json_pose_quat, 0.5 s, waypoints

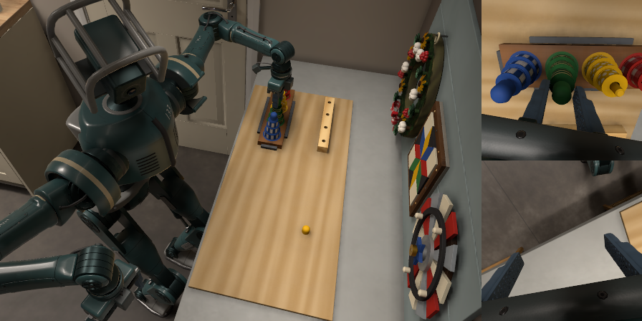R 291 -389 240, 0 0 -100, 0 100 0, 110. L 269 481 134, 0 0 -100, -4 100 0, 33. Base. Camera 660 -532 1121, -30 56 -78, 88 48 0
{"right": {"position": [0.291, -0.389, 0.240], "rotation": [0.000, 0.000, 1.000, 0.000], "gripper": 0.110}, "left": {"position": [0.269, 0.481, 0.134], "rotation": [0.002, 0.022, -1.000, 0.000], "gripper": 0.033}, "base": [0.000, 0.000, 0.000]}

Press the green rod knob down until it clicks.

{"left": {"position": [0.270, 0.482, 0.151], "rotation": [0.003, 0.022, -1.000, 0.001], "gripper": 0.036}}
